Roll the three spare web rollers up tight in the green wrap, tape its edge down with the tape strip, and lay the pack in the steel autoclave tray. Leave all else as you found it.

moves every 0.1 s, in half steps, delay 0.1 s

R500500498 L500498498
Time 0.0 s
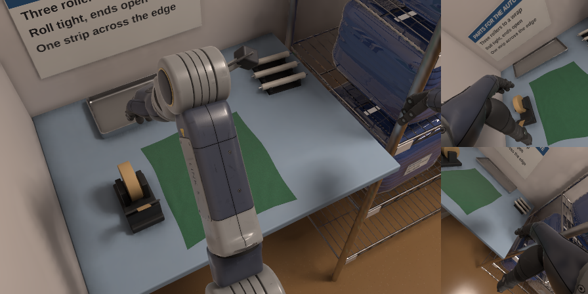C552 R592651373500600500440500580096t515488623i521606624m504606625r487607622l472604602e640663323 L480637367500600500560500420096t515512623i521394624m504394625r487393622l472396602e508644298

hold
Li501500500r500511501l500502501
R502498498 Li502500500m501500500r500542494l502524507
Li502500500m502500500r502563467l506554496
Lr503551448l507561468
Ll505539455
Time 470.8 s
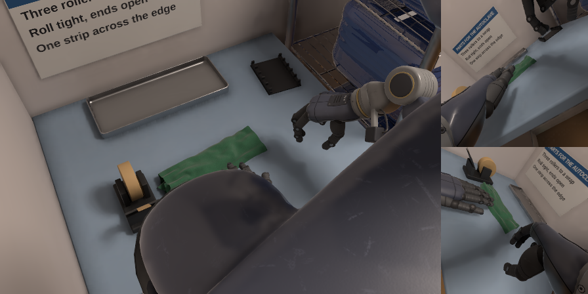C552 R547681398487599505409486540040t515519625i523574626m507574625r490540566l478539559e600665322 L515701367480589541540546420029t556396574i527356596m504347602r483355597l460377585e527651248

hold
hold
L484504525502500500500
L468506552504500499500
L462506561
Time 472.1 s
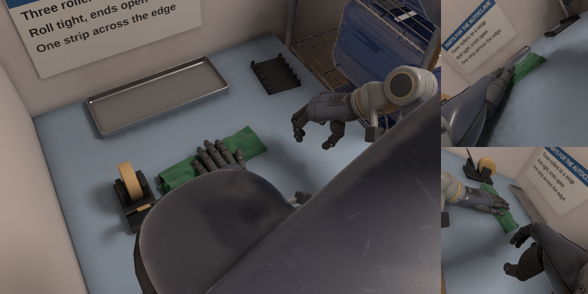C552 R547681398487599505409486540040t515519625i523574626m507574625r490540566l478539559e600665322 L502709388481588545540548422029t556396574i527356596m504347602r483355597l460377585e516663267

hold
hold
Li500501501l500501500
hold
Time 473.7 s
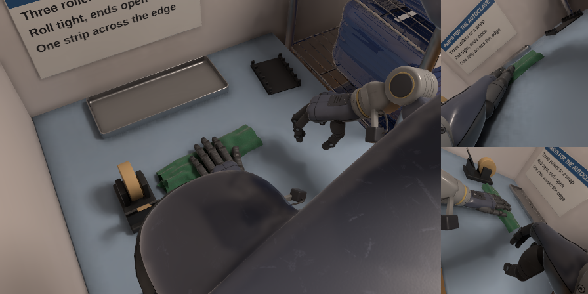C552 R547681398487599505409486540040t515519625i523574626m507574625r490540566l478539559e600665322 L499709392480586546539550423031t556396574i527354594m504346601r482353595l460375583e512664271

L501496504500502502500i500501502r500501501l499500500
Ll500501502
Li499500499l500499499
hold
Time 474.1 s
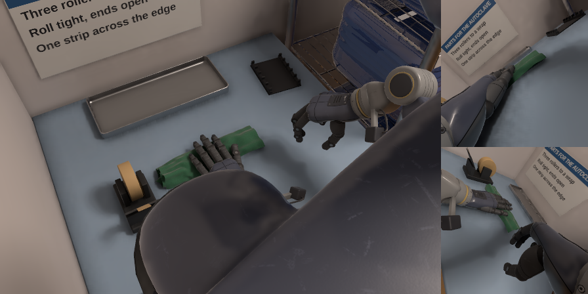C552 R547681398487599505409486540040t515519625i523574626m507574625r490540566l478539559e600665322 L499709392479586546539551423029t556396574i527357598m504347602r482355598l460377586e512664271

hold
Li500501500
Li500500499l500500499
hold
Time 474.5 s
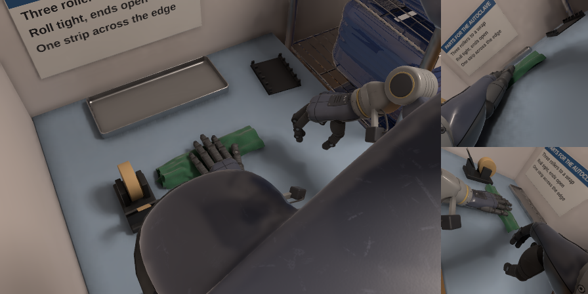C552 R547681398487599505409486540040t515519625i523574626m507574625r490540566l478539559e600665322 L499709393479586546539551423028t556396574i526359601m504347602r482355597l460376584e512664271

Li500499498
Li501496493l500499499
Li500499496
Li501496491l500499499
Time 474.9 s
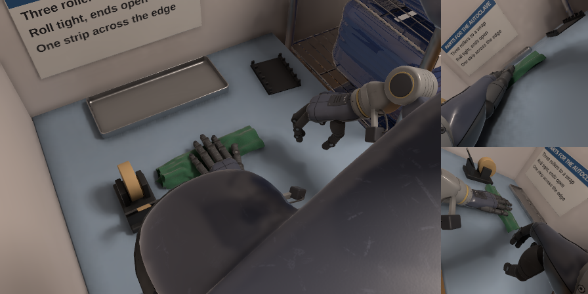C552 R547681398487599505409486540040t515519625i523574626m507574625r490540566l478539559e600665322 L499709392479586546539551423029t556396574i527358599m504347602r482355597l460377586e512664271

Li500498496l500499498
L500498498i500500501
Li500501504
Ll500499499
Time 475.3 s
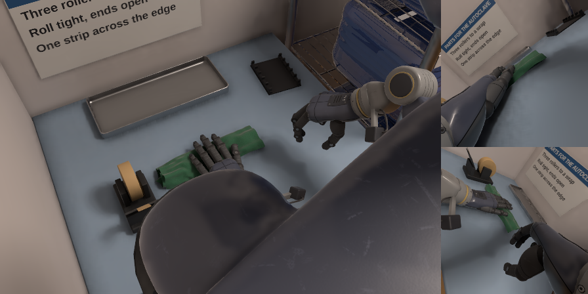C552 R547681398487599505409486540040t515519625i523574626m507574625r490540566l478539559e600665322 L499709392479586546539551423030t556396574i527356596m504347602r482355597l461378586e512664271

Ll499499498
L500500498500500498500
L500502498497502496500i500500499
L498502502497502496500
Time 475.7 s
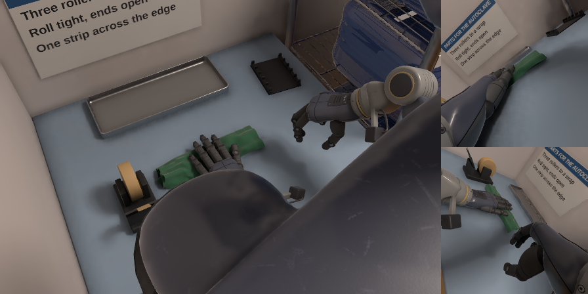C552 R547681398487599505409486540040t515519625i523574626m507574625r490540566l478539559e600665322 L499709392480587546539550422029t556396574i527357597m504347602r482355597l460378586e512664271

L495504509l500499498
L490504514l500500499
L490504514l500500499
L491504516l500501500
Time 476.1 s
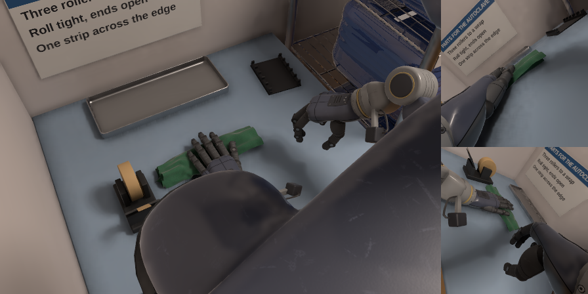C552 R547681398487599505409486540040t515519625i523574626m507574625r490540566l478539559e600665322 L498709395481587545539549422029t556396574i527357596m504347602r482355597l460377586e510665273

L491504516l499499498
L490504514l499499497
L491506516l499499497
L492506512l499498496
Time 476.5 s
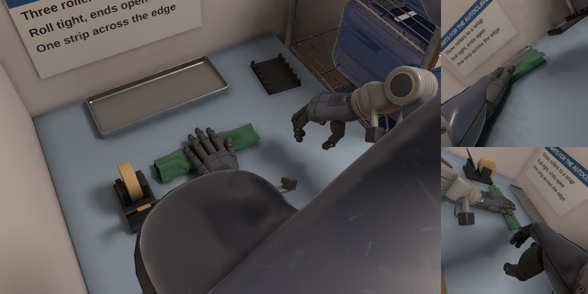C552 R547681398487599505409486540040t515519625i523574626m507574625r490540566l478539559e600665322 L496709399481587546539549422029t556396574i527357596m504347602r482355597l460377586e504666278

L495504505l499498495
L498504500t500501501l499497495
Ll499496493
Lt500501502l499496491
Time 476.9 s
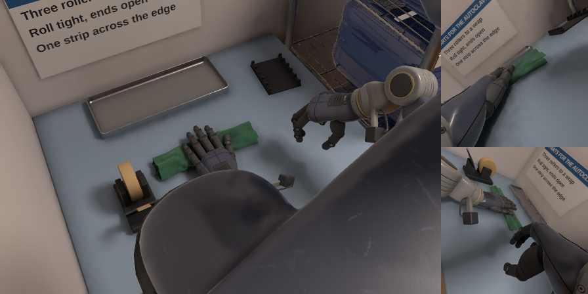C552 R547681398487599505409486540040t515519625i523574626m507574625r490540566l478539559e600665322 L495709400482587546540549422029t555395573i527357596m504347602r482355597l460375583e504666279

Ll499498496
Ll500502502
Ll501504507
Lt500502502
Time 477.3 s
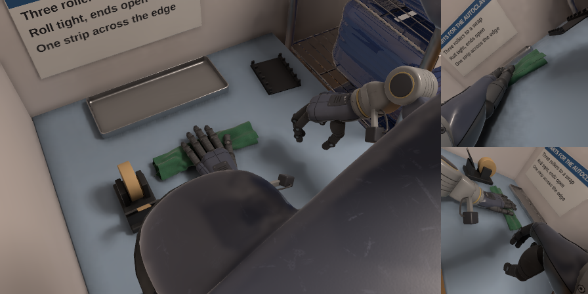C552 R547681398487599505409486540040t515519625i523574626m507574625r490540566l478539559e600665322 L495709400482587546540549422029t556396574i527357596m504347602r482355597l459375582e504666279

Lt501502502
Lt500501502
Ll500501501
Ll500502501
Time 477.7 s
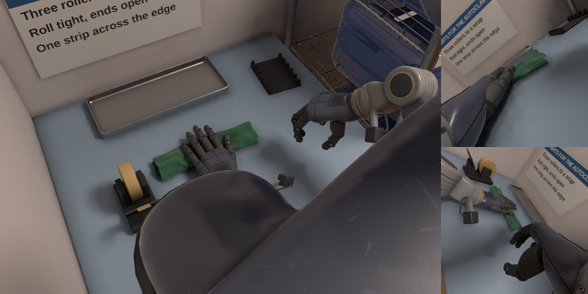C552 R547681398487599505409486540040t515519625i523574626m507574625r490540566l478539559e600665322 L495709400482587546540549422030t556396574i527357596m504347602r482355597l460376584e504666279

Ll500501501
Lt501501501l500502501
hold
hold
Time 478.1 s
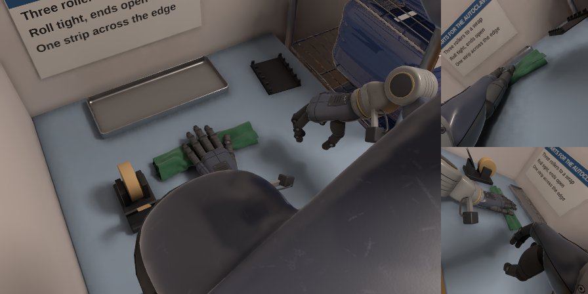C552 R547681398487599505409486540040t515519625i523574626m507574625r490540566l478539559e600665322 L495709400482587546540549422030t556396574i527357596m504347602r482355597l460377584e504666279

Ll500499500
hold
Ll501502502
Lt500501502l501502502
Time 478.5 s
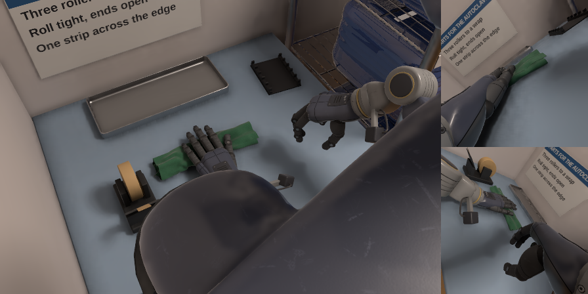C552 R547681398487599505409486540040t515519625i523574626m507574625r490540566l478539559e600665322 L495709400482587546540549422030t557396574i527357596m504347602r482355597l460376584e504666279

hold
L496506503l500502502
L492506512t500501501l500501502
L489506516
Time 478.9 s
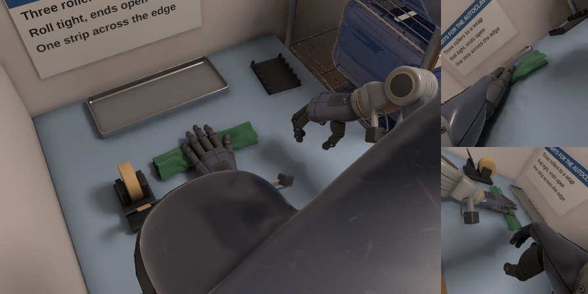C552 R547681398487599505409486540040t515519625i523574626m507574625r490540566l478539559e600665322 L495709401482587546539549423030t557397574i527357596m504347602r482355597l460377585e503666279

L489508516t499501501
L491508516498500498500
L491508516t499501502
L493508509
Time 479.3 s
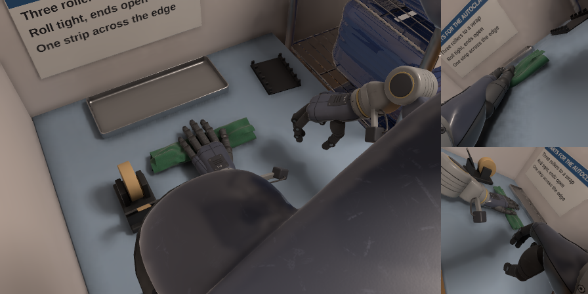C552 R547681398487599505409486540040t515519625i523574626m507574625r490540566l478539559e600665322 L493709405482587546540549422030t556397574i527357596m504347602r482355597l460377585e499666283

L496506501
Lt502501501
hold
L498506498
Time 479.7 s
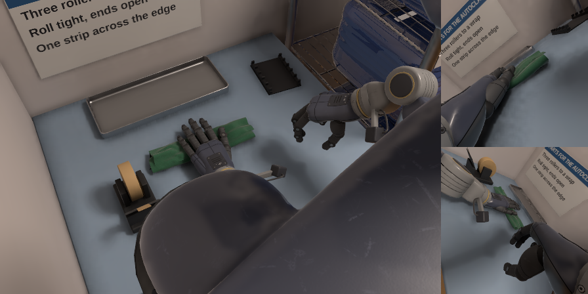C552 R547681398487599505409486540040t515519625i523574626m507574625r490540566l478539559e600665322 L492709406482587546540549422030t556397574i527357596m504347602r482355597l460377585e497666285

Lt499500501
Ll499502501
hold
Lt498500502
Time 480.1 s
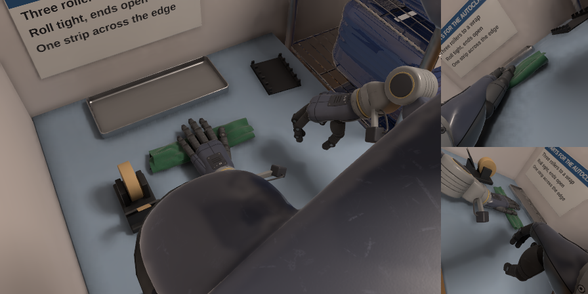C552 R547681398487599505409486540040t515519625i523574626m507574625r490540566l478539559e600665322 L492710406482587546540549422030t556396574i527357596m504347602r482355597l460378585e497666285

hold
hold
Lt499501501
Lt500501501l501500501
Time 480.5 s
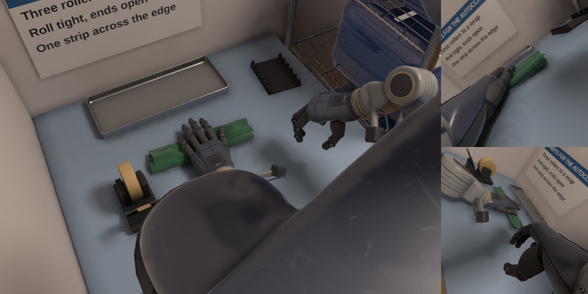C552 R547681398487599505409486540040t515519625i523574626m507574625r490540566l478539559e600665322 L492710406482587546540549422029t556396574i527357596m504347602r482355597l459378585e497666285

Lt499500501
Lt498500502
Lt498500502l500501501
Lt499501502
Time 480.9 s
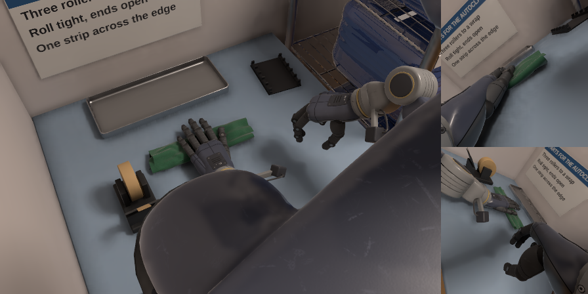C552 R547681398487599505409486540040t515519625i523574626m507574625r490540566l478539559e600665322 L492710406482587546540549422029t556396574i527357596m504347602r482355597l460377585e497666285

Lt498500501
Lt499501501
hold
L498500498
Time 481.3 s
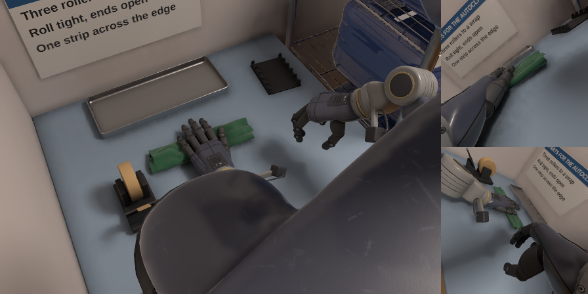C552 R547681398487599505409486540040t515519625i523574626m507574625r490540566l478539559e600665322 L492710406482587546540549422029t555396574i527357596m504347602r482355597l460377585e497666285

L499492496t501501501
L502476489t502501501
L507458481496500499500t500499500
L520464460l500499499
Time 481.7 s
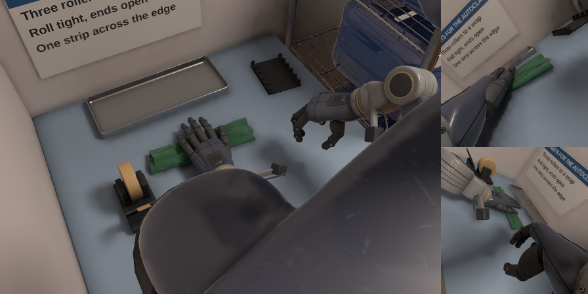C552 R547681398487599505409486540040t515519625i523574626m507574625r490540566l478539559e600665322 L492706404482588545540548422031t557397575i527357596m504347602r482355597l460378586e498666284

L530482436496500501500t499499499
L535492421496500503500
L537496417496500503500
L537498419496500501500e577464428
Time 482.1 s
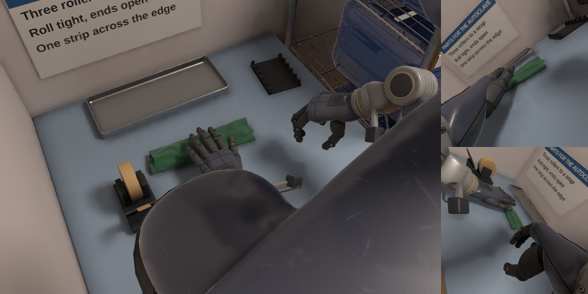C552 R547681398487599505409486540040t515519625i523574626m507574625r490540566l478539559e600665321 L499702390482589542540546420029t555396574i527357596m504347602r482355597l460377585e512664271

L537498419494500501500
L537498419492498499500
L539498420491498497500
L540498422489500496500
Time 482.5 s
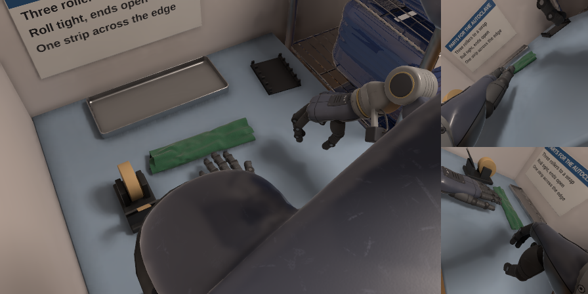C552 R547681398487599505409486540040t515519625i523574626m507574625r490540566l478539559e599665322 L509702370482591537540541418030t556396574i527357596m504347602r482355597l460377585e529653252

L541498422489500494500
L541498420489500494500
L540498422489500496500
L527498447493500497500
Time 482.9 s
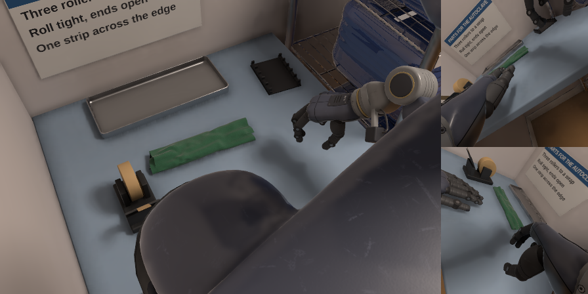C552 R547681398487599505409486540040t515519625i523574626m507574625r490540566l478539559e599665322 L518701352486595529542532415030t556396574i527357596m504347602r482355597l460377585e533641239

L510500478
hold
L500502500498500500500
L500500500
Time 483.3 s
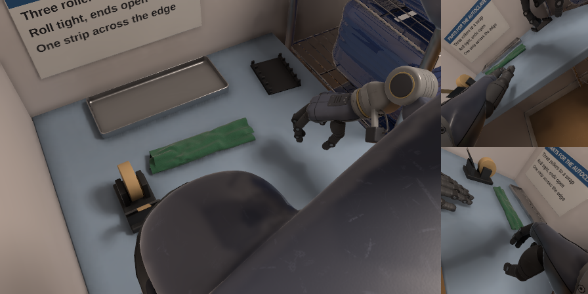C552 R547681398487599505409486540040t515519625i523574626m507574625r490540566l478539559e600665322 L519701350487595528542531415030t556396574i527357596m504347602r482355597l460377585e533639237

hold
hold
L488502524504500501500
L470504562509500503500
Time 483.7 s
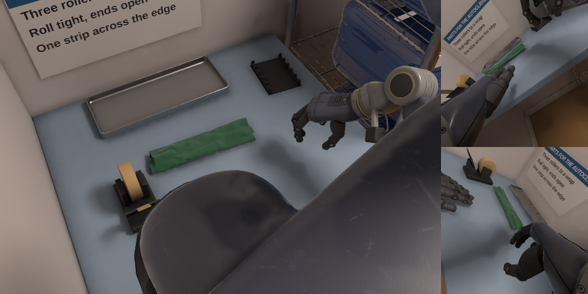C552 R547680398487599505409486540040t515519625i523574626m507574625r490540566l478539559e600665322 L518702352486595529542532415030t556396574i527357596m504347602r482355597l460377585e533641239

L459504582509500505500
L458502584509500505500e485554565
L458502584511500504500e479550566
L458504584513500506500
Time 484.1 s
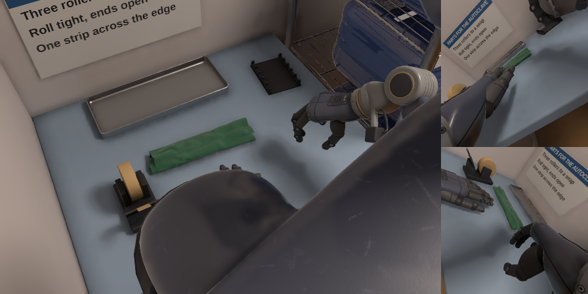C552 R547681398487599505409486540040t515519625i523574626m507574625r490540566l478539559e600665322 L510702368483592534541538417030t556396574i527357596m504347602r482355597l460377585e530650249

L461504580511500504500
L466504575510500500500
L470506574510500498500
L472508572510500498500
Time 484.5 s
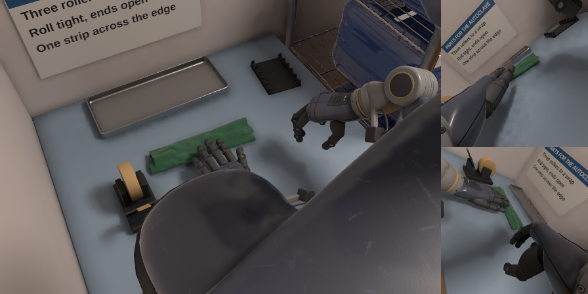C552 R547681398487599505409486540040t515519625i523574626m507574625r490540566l478539559e600665322 L501704389482589542540546421030t556396574i527357596m504347602r482355597l460377585e517662268

L475516555
L485524533504500499500
L494524513
L498518502
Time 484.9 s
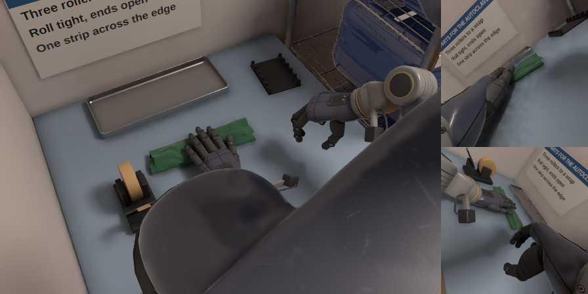C552 R547681398487599505409486540040t515519625i523574626m507574625r490540566l478539559e600665322 L497708398482588544540548422030t556396574i527357596m504347602r482355597l460377585e508665276

L499510504
L496506511
L492504515l500502502
L491502518r500501501l500503503
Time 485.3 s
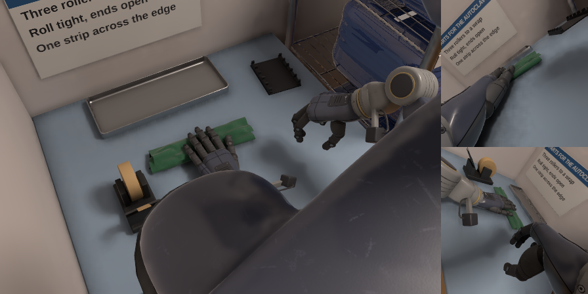C552 R547681398487599505409486540040t515519625i523574626m507574625r490540566l478539559e600665321 L496710400481587545540549422030t556396574i527357596m504347602r482354597l460375583e504666279

L491502518l500503504
L493502517
L494500515l500503503
L492500515
